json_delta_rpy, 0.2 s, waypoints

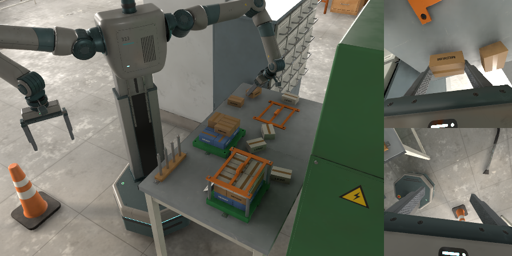R 382 -464 283, 0 0 -100, 0 -100 0, 128. L 126 666 45, -52 -15 -84, 28 -96 0, 83. Base. Camera 1507 -358 1070, -73 32 -61, 43 90 -4

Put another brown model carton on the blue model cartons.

{"right": {"position": {"x": -0.1, "y": -0.5, "z": -0.2}, "rotation": {"roll": 0.1, "pitch": -0.1, "yaw": 0.0}}, "left": {"position": {"x": 22.1, "y": -33.2, "z": 44.1}, "rotation": {"roll": 0.0, "pitch": 0.1, "yaw": -5.5}, "grip": 0.57}, "base": {"forward": 0.0, "left": 0.1, "turn_left": 0.0}}
